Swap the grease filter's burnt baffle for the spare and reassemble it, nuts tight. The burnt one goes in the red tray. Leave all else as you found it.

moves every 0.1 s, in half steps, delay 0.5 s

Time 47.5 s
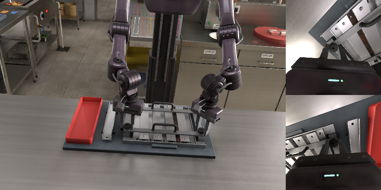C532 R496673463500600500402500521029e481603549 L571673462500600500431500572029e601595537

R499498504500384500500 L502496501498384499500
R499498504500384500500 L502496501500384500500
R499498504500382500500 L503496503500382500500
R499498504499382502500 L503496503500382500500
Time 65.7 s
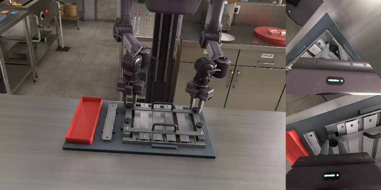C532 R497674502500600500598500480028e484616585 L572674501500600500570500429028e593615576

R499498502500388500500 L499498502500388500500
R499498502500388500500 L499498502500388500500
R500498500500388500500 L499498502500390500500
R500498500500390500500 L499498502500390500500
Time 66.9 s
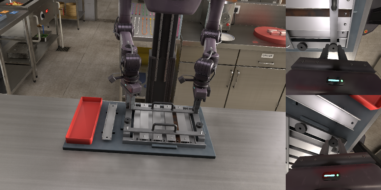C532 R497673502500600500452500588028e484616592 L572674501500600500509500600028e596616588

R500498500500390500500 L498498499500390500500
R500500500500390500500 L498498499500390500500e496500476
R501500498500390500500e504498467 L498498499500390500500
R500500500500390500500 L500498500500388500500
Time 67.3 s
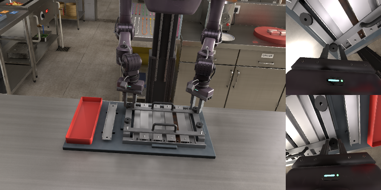C532 R497673502500600500402500521028e485616591 L572674501500600500431500572028e597616588

R500498500500388500500 L500498500500388500500
R500498500500390500500e500498484 L500498500500390500500
R500498500500390500500e498498496 L500498500500390500500
R500500500500390500500e498500496 L500498500500390500500
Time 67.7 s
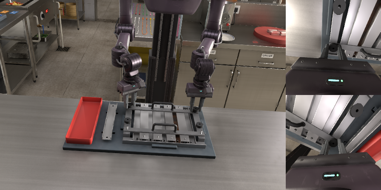C532 R497673502500600500420500440028e486616587 L572674501500600500400500496028e597616586

R500500500500388500500e499500494 L500498500500390500500e493498486
R500498500500388500500e499500494 L500498500500390500500e498500499
R502498501500390500500e498500496 L502498501500388500500e497500497
R502498501500390500500e498500496 L502498501500388500500e498500496
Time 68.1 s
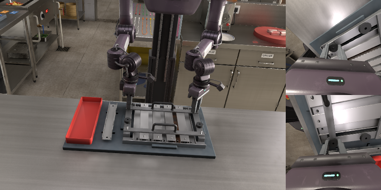C532 R497673502500600500502500400028e487615582 L572673501500600500446500416028e596616581

R502498501500388500500e498500496 L502498501500388500500e500500497
R502498501500388500500e498500496 L500498503500388500500e500500497
R499498502500388500500e498500493 L500498503500390500500e500500497
R499498502500388500500e499500489 L500498503500390500500e498500496
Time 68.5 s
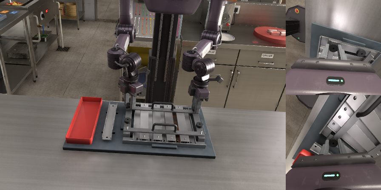C532 R497673502500600500570500428028e487615582 L572673501500600500517500401028e595615579

R499500502500414500500 L500498503500414500500
R499500502500460500500 L500498503500458500500
hold
hold
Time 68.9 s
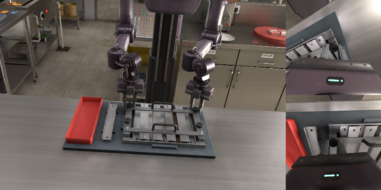C532 R497673502500600500599500515028e487615582 L572673501500600500591500458028e595615578

R500498503500500500500
hold
hold
hold
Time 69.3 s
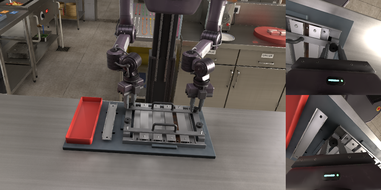C532 R497673502500600500573500568028e487615581 L572673501500600500599500515028e594615577

R500498503500508500511 L500498503500508500511
R500500503500522500500 L500498503500522500500
R500500503500560500500 L500498503500558500500
R500500503500598500500 L500498503500596500500
R500500503500614500500 L500498503500614500500
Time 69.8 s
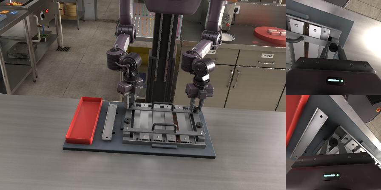C532 R497673502500600500572500570028e487615581 L572673501500600500599500517028e594615577

R502498501500616500500 L502498501500618500500
R502498501499616502500 L502500501500618500500
R500498503499616502500 L502498501499616502500
R499498502499616502500 L500498503499616502500
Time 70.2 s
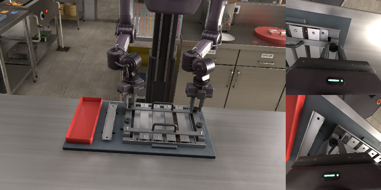C532 R497673502500600500586500551031e487615582 L572673501500600500600500495033e595615579

R500498503500616500500 L499498502500616500500
R500498500500618500500 L499500502500616500500
R502500501500616500500 L502500501500616500500
R499500502499616502500 L502498501500616500500
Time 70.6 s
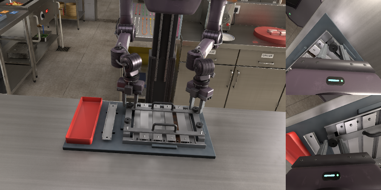C532 R497673502500600501594500466039e487616587 L572673501500600500559500419039e597616583

R499498502499616502500 L500498503500616500500
R502498501500616500500 L499498502499616502500
R500500503500616500500 L499500502499616502500
R499500502500616500500 L502500501500618500500
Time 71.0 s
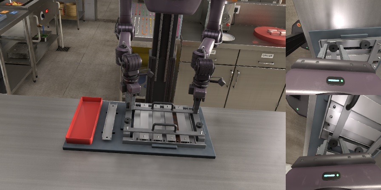C532 R497673502500600501532500405039e486616591 L572673501500600500473500404039e597616587

R499498502500616500500 L502498501501616498500
R502498501500618500500 L499498502500616500500
R502498501500618500500 L499500502500616500500
R499498502500616500500 L500500503500616500500
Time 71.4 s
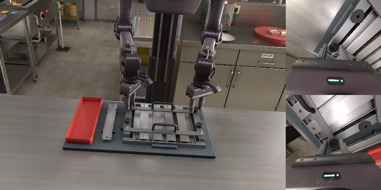C532 R497673502500600500446500416039e484616592 L572673501500600500408500460039e597616588

R500498503502616501500e500500472 L500498503500616500500
R500500503502616501500 L499498502500618500500
R500500500500616500500 L500498500500618500500e492498465
R502498501500616500500 L500498500500616500500
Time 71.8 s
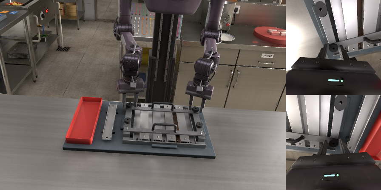C532 R497673502500600500401500490039e484616591 L572673501500600500412500547039e596616587

R500498503500616500500 L500498503500616500500
R497498503500616500500e504498483 L499498504500616500500e499498489
R500498503500616500500e502498491 L500498503500616500500e501500498
R500498503500618500500e499500494 L501500506500618500500e501500498
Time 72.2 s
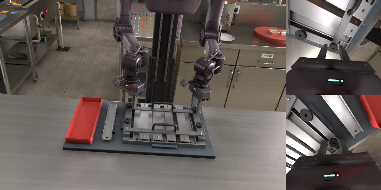C532 R497673502500600500430500571039e483616586 L572673501500600500482500598039e594616584

R499498502500618500500e501500496 L500498503500618500500e501500496
R499498502500616500500e500500497 L500498500500616500500e503500497
R499500502500616500500e501500498 L500498500500616500500e504500495
R500500503500618500500e503500497 L500500503498618499500e504500493
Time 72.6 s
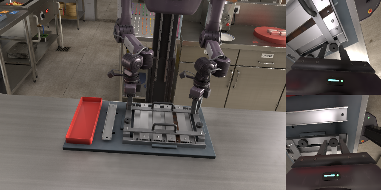C532 R497673502501600500501500600039e485615582 L572673501500600500557500582039e593615579

R500498503500610500500e502500494 L500498503500610500500e502500491
R502498501500568500500 L500498503500568500500
hold
hold
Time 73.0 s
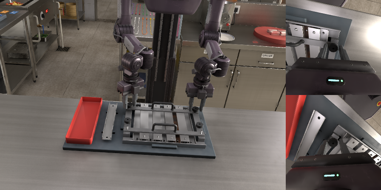C532 R497673502500600500585500553039e484615582 L572673501500600500600500496039e593615579

hold
hold
hold
R497498503
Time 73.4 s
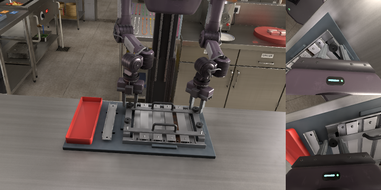C532 R497673502500600500598500482039e485615581 L572673501500600500571500430039e593615578

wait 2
R500498503
hold
R500498503500500500461 L502498501500500500461
R500498503500494500500 L502498501500494500500
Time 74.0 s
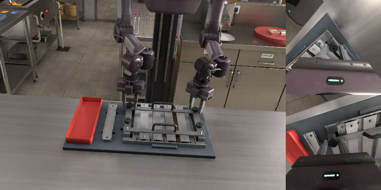C532 R497673502500600500598500481039e485615581 L572673501500600500570500429039e593615578

R500498500500480500500 L499500502500480500500
R500498500500442500500 L499500502500442500500
R499498502500404500500 L500498503500404500500
R499498502500386500500 L502498501500386500500
R500498503498382499500 L500498503500382500500
R502498501498382499500 L500498503500382500500
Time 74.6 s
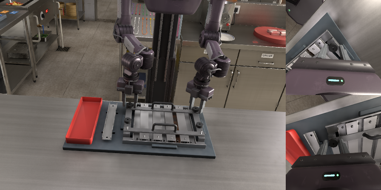C532 R497673502500600500599500485035e484615582 L572673501500600500573500432039e593615578

R500498503500382500500 L500498503500382500500
R500498503500382500500 L500498503500382500500
R500498503500384500500 L499498502500382500500
R500498503500384500500 L499498502500384500500
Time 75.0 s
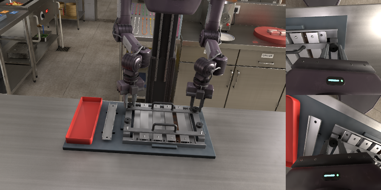C532 R497673502500600500584500554028e483616585 L572673501500600500600500497029e594615582

R500498503500384500500 L499498502500384500500
R502498501500384500500 L499498502500384500500
R500498503500382500500 L499498502500382500500
R500498503500382500500 L500498500500384500500
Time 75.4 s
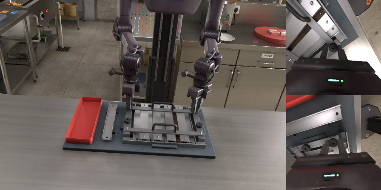C532 R497673502500600500510500600028e483616590 L572673501500600500564500577029e595616586

R500498503500384500500 L500498500500384500500
R500498503500384500500 L500498500500382500500
R500498503500384500500 L500498500500384500500
R500498503500384500500 L500498500500384500500
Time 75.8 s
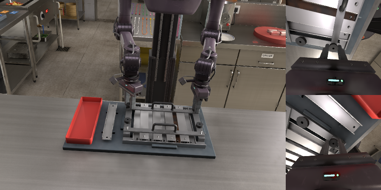C532 R497673502500600500428500570028e484616592 L572673501500600500480500598029e597616588

R500498503500384500500 L500498500499384502500
R500498503500382500500 L500498500499382502500e492500472
R500498503500382500500e510500469 L500498500499382502500
R500498503500384500500 L500498500499384502500
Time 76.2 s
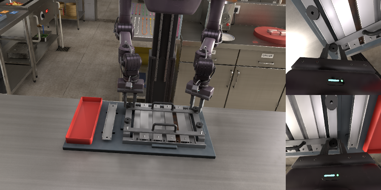C532 R497673502500600500401500487028e485616592 L572673501500600500411500545029e597616588

R500498503500384500500 L500498500499384502500
R500498503500384500500 L500498500499384502500
R500498503500382500500e501496480 L502498501499382502500e487496484
R500498503500382500500e499498492 L502498501499382502500e491498495
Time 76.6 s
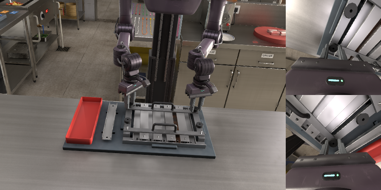C532 R497673502500600500448500414028e486616589 L572673501500600500409500458029e597616584

R500498503500384500500e498500496 L502498501499384502500e494500501
R500498503500384500500e498500496 L502498501500384500500e497500500
R500498503500382500500e498500496 L502498501500382500500e497500500
R500498503500382500500e498500496 L502498501500382500500e497500497
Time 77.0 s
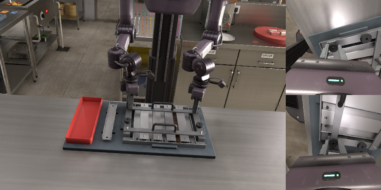C532 R497673502500600500523500403028e487616583 L572673501500600500464500407029e596615579

R500498503500382500500e499500494 L502498501500382500500e498500496
R500498503500384500500e498500490 L502498501500384500500e498500496
R500498503500392500500e498500490 L500498503500392500500
R500498503500432500500 L500498503500432500500e498500493
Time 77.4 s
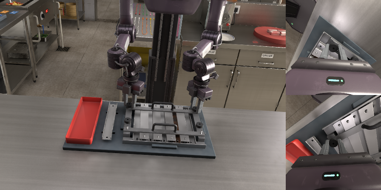C532 R497673502500600500590500457028e488615583 L572673501500600500551500414029e595615578

R500500503500476500500 L500498503500476500500
hold
hold
hold
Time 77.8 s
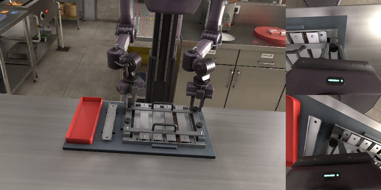C532 R497673502500600500585500553028e488615582 L572673501500600500600500496029e595615579

hold
hold
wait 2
R500500503500508500511 L500496503500508500510
R500500503500520500500 L500496503500520500500
